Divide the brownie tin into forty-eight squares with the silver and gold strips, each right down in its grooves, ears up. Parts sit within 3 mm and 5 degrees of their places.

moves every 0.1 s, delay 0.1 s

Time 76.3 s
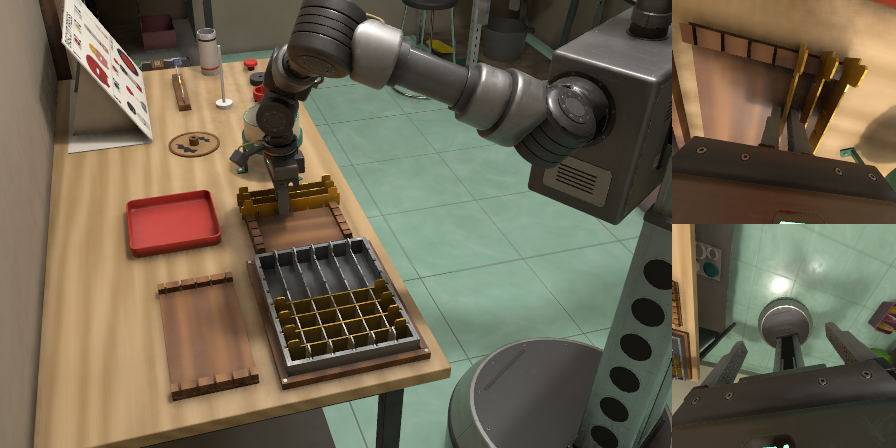C536 R582630610500600500567500574110e650546621 L472706544500600500472500596011e495598499

L500500500
hold
hold
hold
L500485500
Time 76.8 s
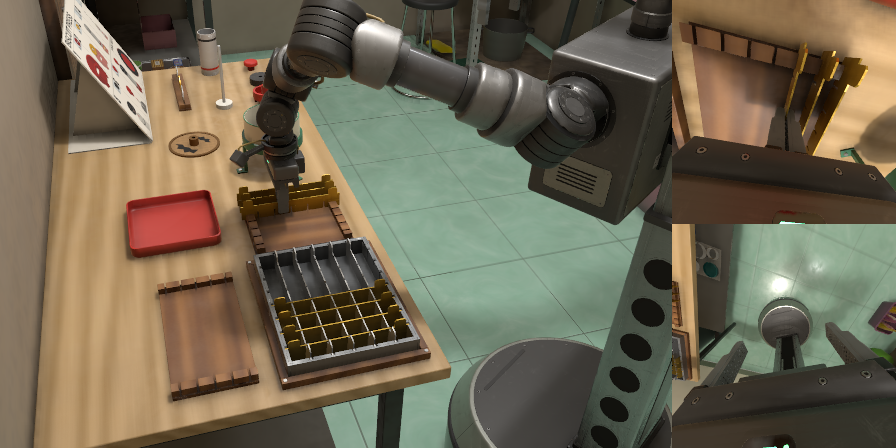C536 R582630610500600500567500574110e650546621 L472706544500600500472500596001e495598499

L501470498
L504462489
L508466477
L511479462500500499500e508490457
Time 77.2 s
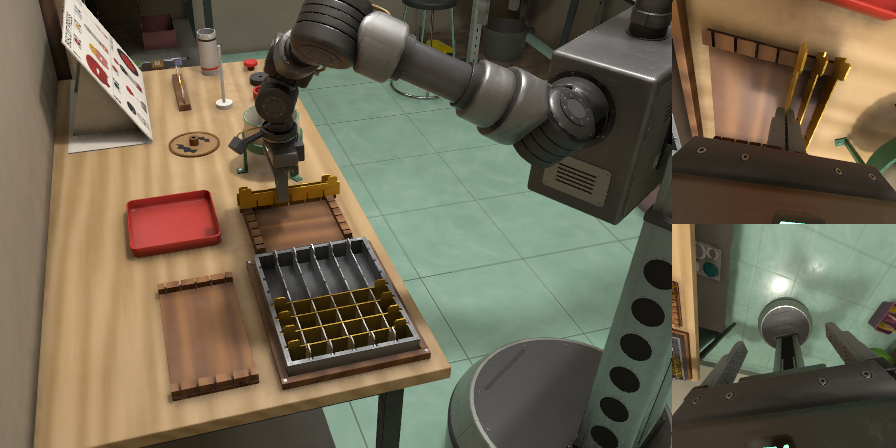C536 R582630611500600500567500574110e650546622 L473695541500600500472500596001e499590492

L513492452
L514500446
L515500445500500499500
L516500445500500498500
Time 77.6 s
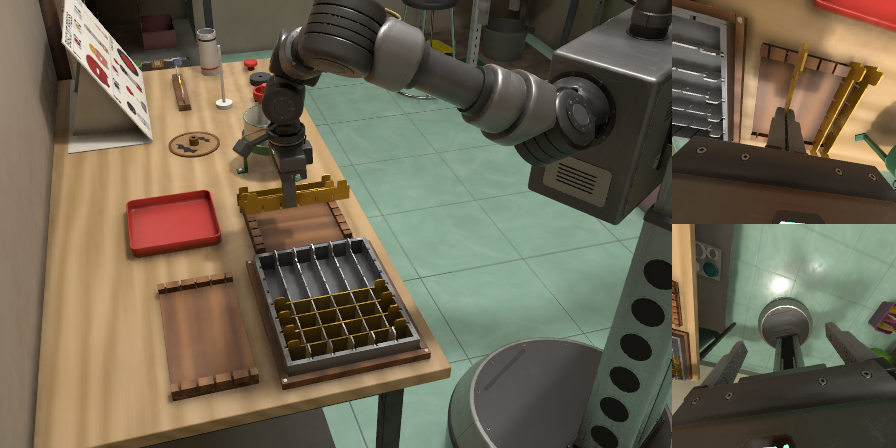C536 R582630610500600500567500574110e650546622 L478692522501600501472500596001e503591471

L516500447
L515500446
L515500446500500499500
L515500446e525520447
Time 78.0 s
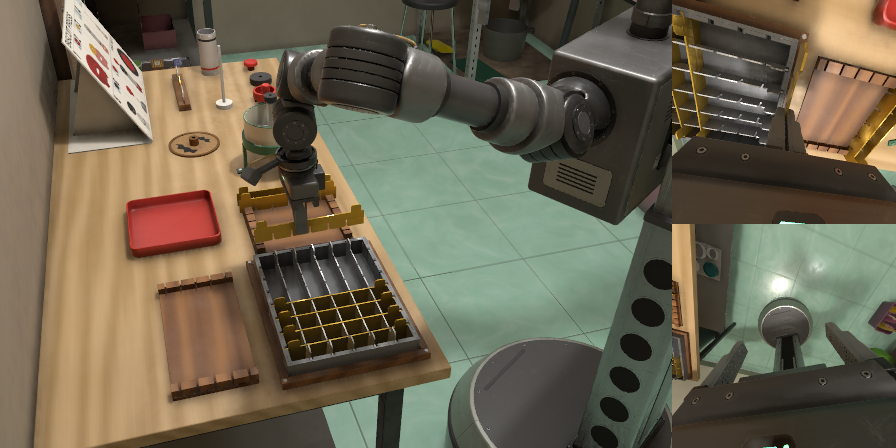C536 R582630611500600500567500574110e650546622 L484692501502600501472499596001e511597448

L515502449500500498500e528504460
L512508459e523494476
L508513471e515495486
L504510486e505501494
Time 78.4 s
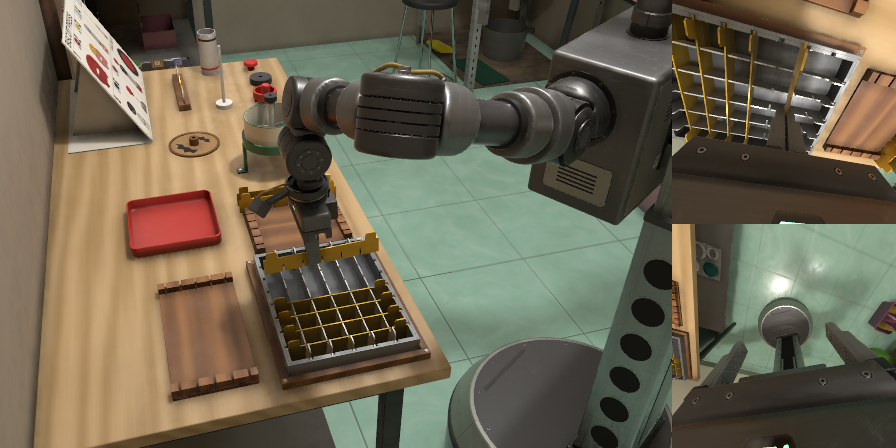C536 R582629610500600500567500574110e650546622 L490694483504600502472499596001e520599436

L501505494
hold
hold
hold
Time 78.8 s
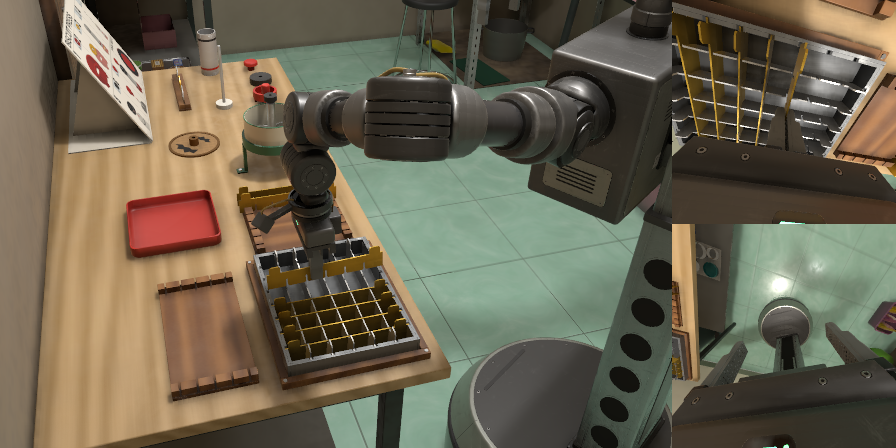C536 R582630610500600500567500574110e650546622 L491696481505600502472499596001e520599435

hold
L500505500
L499509500
L498508500
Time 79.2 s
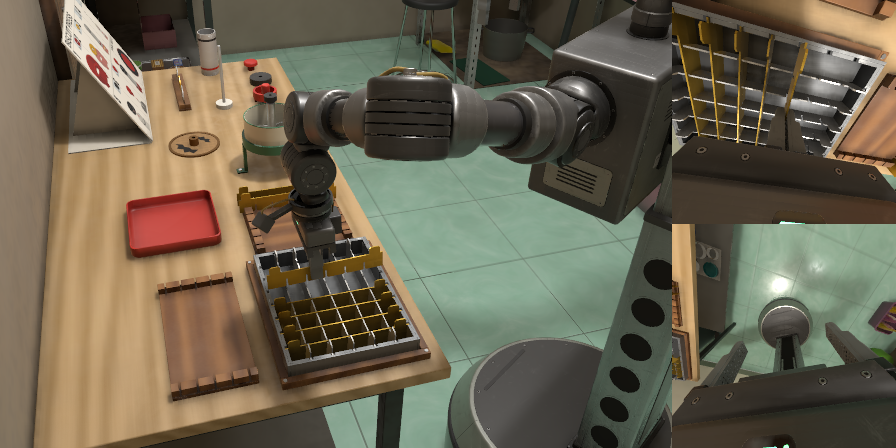C536 R582630610500600500567500574110e650546622 L491697481504600502472500596001e520599435

L497504500
L499503500499500502500
L499504500499500504500
L500506500499500504500
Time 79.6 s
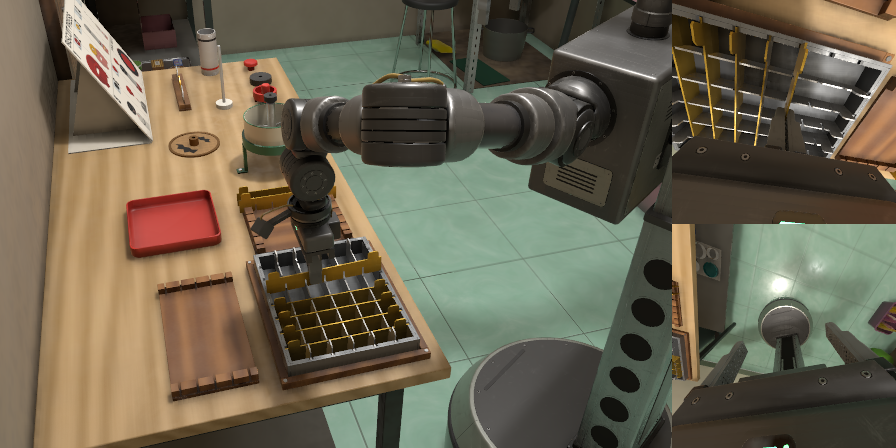C536 R582629611500600500567500574110e650546622 L490699481503600501472500596001e519601435

L500508500
L500511500
L501513500
L501513500
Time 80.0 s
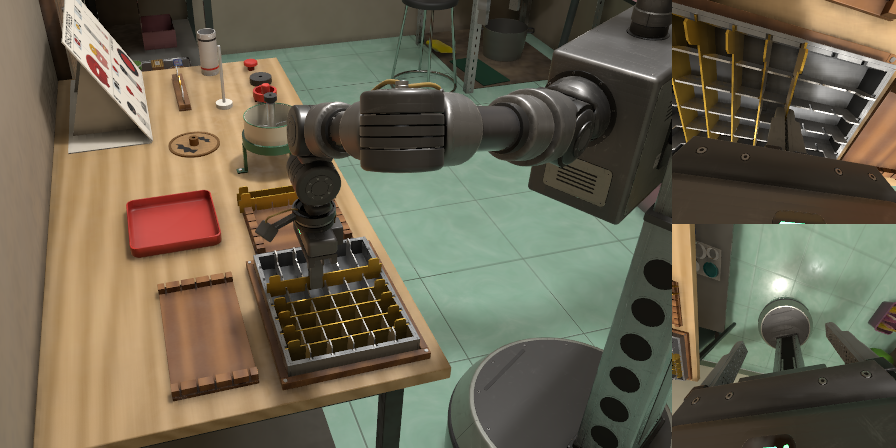C536 R582630610500600500567500574110e650546622 L490703481500600500472500596001e518604435

L500512500
L500507500
hold
hold
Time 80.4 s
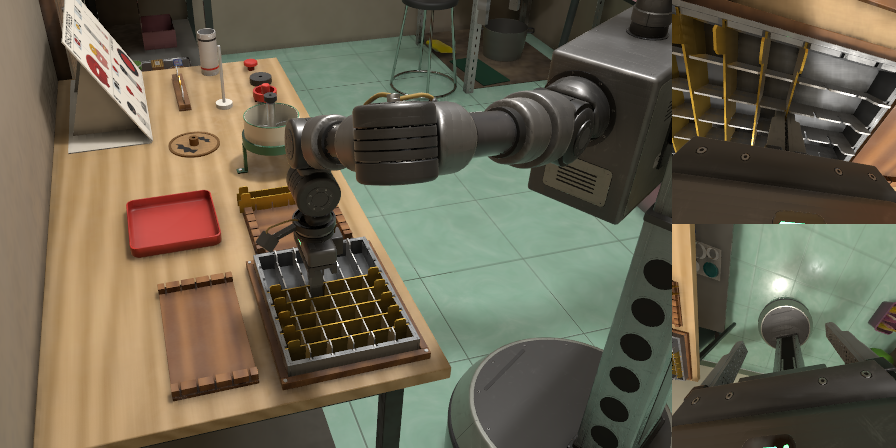C536 R582630610500600500567500574110e650546622 L490707481500600500472500596001e517607435

hold
L500501500500500500510
hold
hold
hold
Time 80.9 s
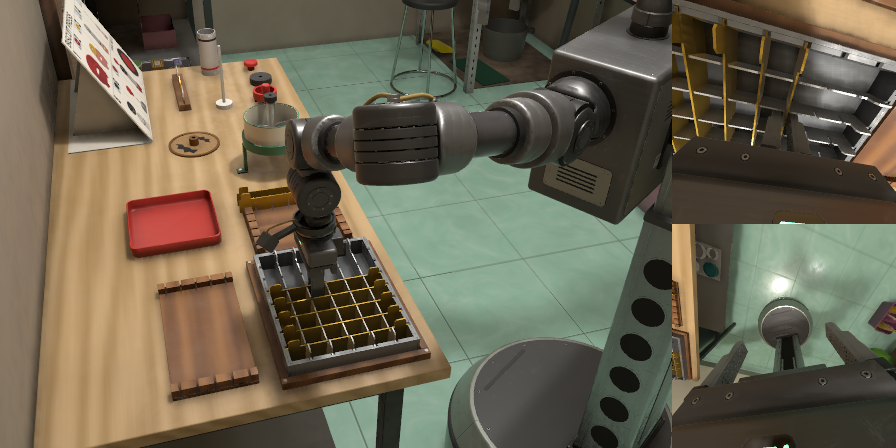C536 R582630610500600500567500574110e650546622 L490707481500600500472500596011e517607435

L500497500
L500484500
L499470503
L496466517
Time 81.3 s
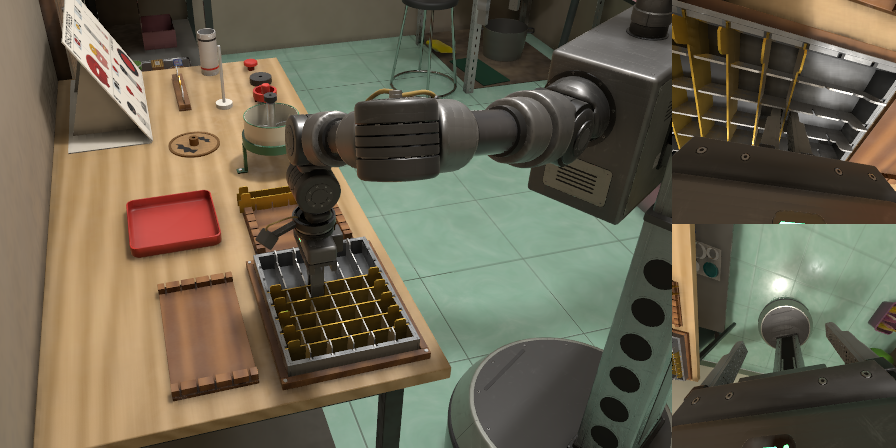C536 R582630610500600500567500574110e650546622 L490701481500600500472500596011e518603435

L492473533e488482525
L487485545e477483541
L484493552
L485499556500500500500
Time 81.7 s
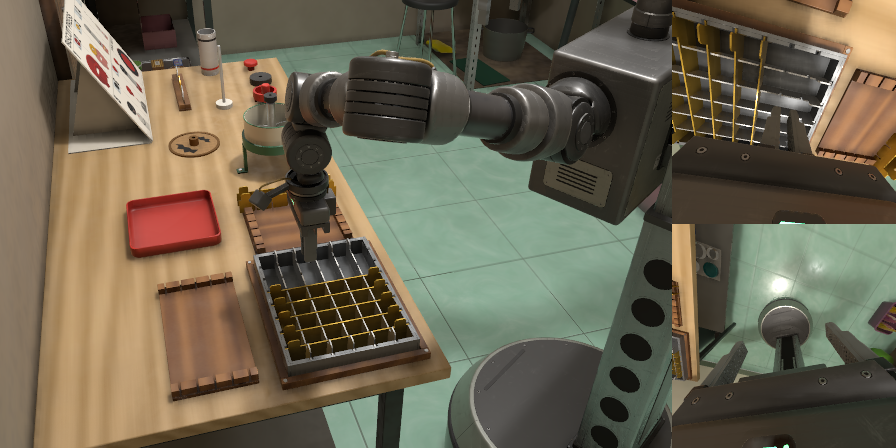C536 R582629610500600500567500574110e650546621 L485694496500600500472500596011e511595449

L485499556
L485499556
L484499556
L484500556
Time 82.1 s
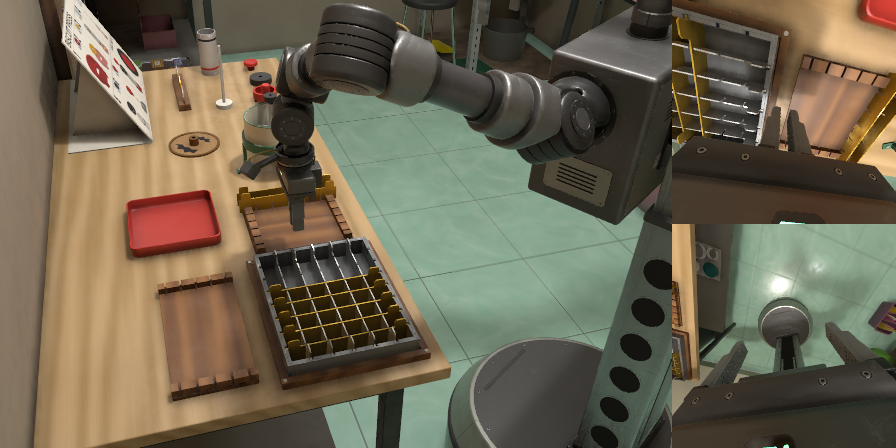C536 R582629610500600500567500574110e650546621 L479694518500600499472501596011e503590472

L484499555
L484498555
L485498555
L487499546e496506542
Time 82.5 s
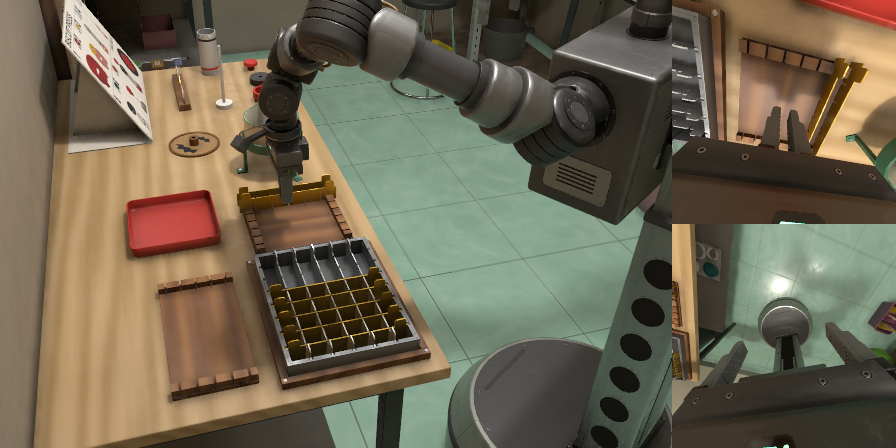C536 R582630610500600500567500574110e650546621 L473694540500600499472501596011e499589494

L490499537e495511529
L494500520e496510514
L497500507
hold
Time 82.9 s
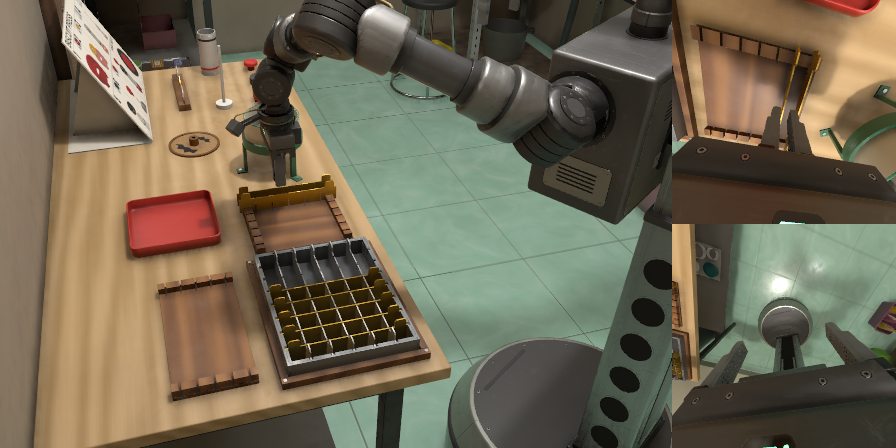C536 R582630611500600500567500574110e650546622 L470694550500600500472500596011e498592502

hold
hold
L500509500
L500519500
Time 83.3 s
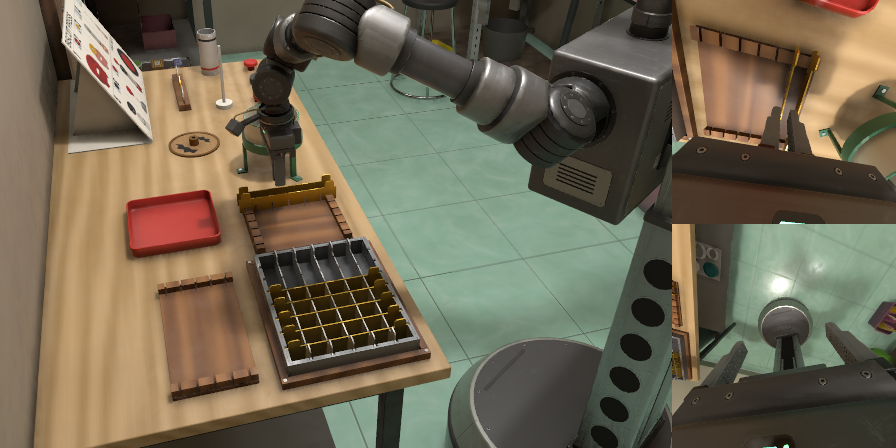C536 R582630611500600500567500574110e650546621 L470694550500600500472500596011e498593502

L500525499
L500524500
L501520500
L501516500
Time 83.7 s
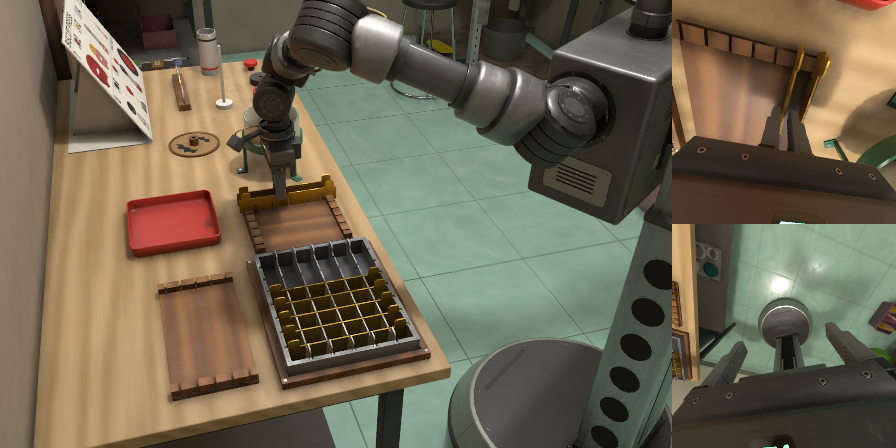C536 R582630610500600500567500574110e650546621 L470704550500600500472500596011e495599504

L500509500
hold
hold
L501499500500500500489
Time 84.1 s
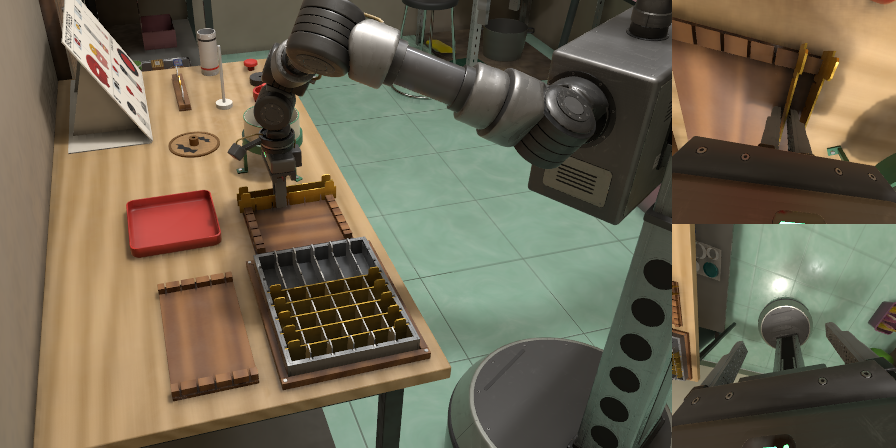C536 R582630610500600500567500574110e650546621 L470706550500600500472500596011e495600504

hold
hold
hold
hold
hold
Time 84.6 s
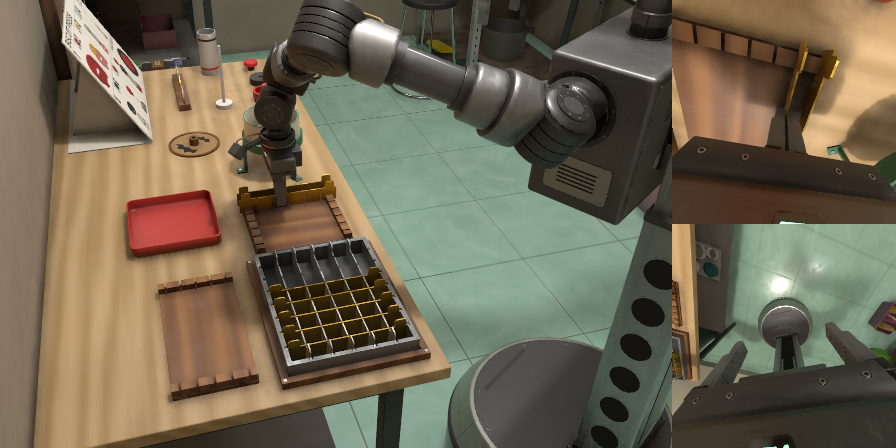C536 R582630610500600500567500574110e650546621 L470706550500600500472500596001e495600504

L500485500
L500471498
L503462490
L507466478
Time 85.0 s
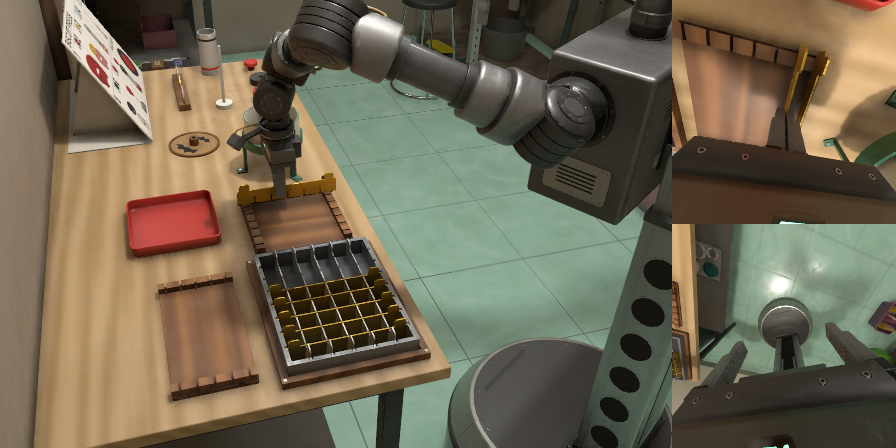C536 R582630611500600500567500574110e650546621 L471697549500600500472500596001e497594501

L510478464500500499500
L512492453
L514500447500500498500e504503444
L515501447e506506443
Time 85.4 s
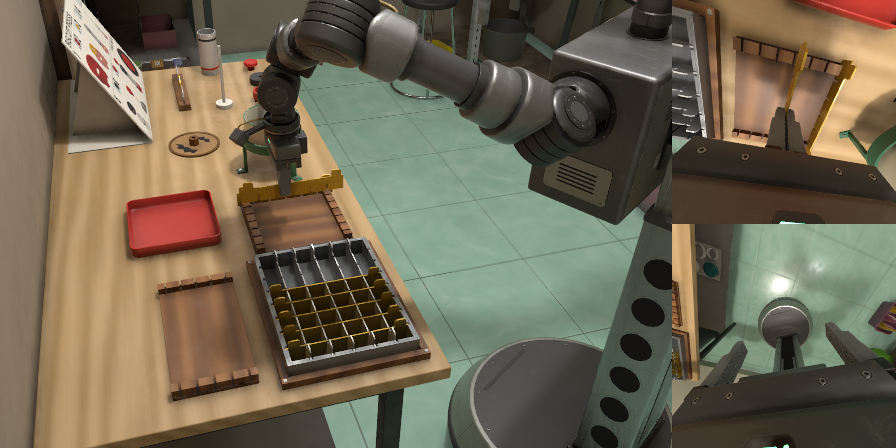C536 R582630611500600500567500574110e650546622 L475692532501600500472500596001e500591483

L515500448500500499500
L515500448500500499500
L516500447
L515500447500500498500
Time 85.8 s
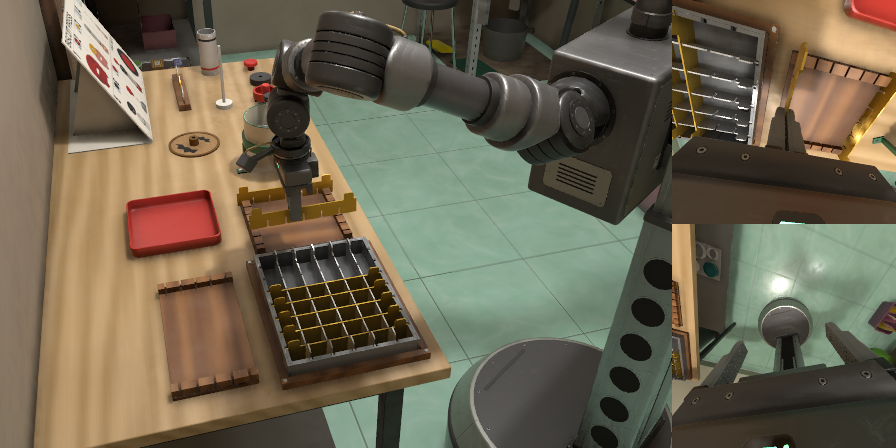C536 R582630611500600500567500574110e650546622 L482692511502600501472499596001e505594461

L515500447
L514501449e523515451
L512508460e518513465
L508513473499500499500
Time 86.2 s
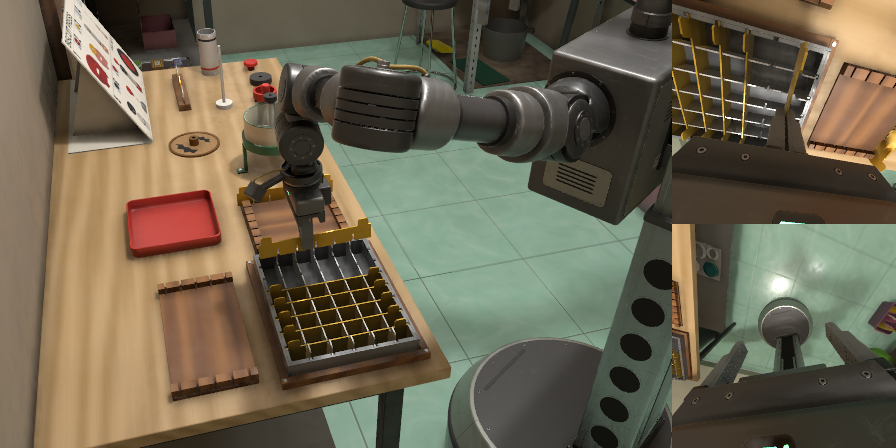C536 R582629610500600500567500574110e650546622 L487693492504600502472499596001e513601442

L504512486
hold
L499500499
hold
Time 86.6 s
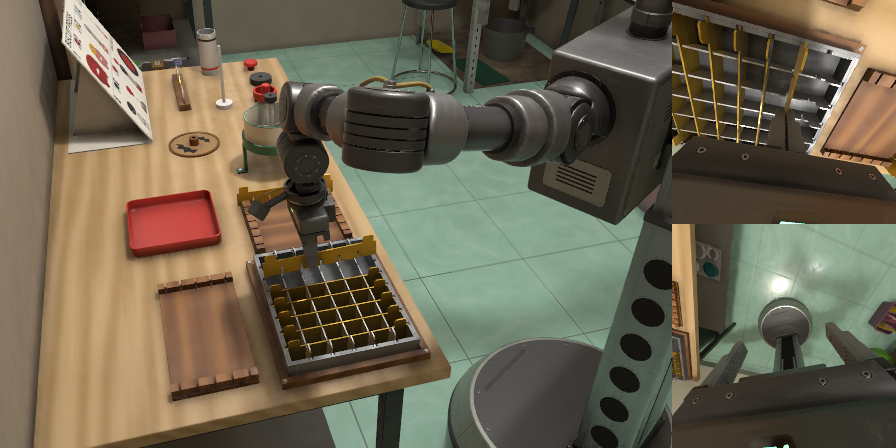C536 R582630610500600500567500574110e650546622 L488696489505600501472500596001e514604439

hold
hold
L500505500
L501510500
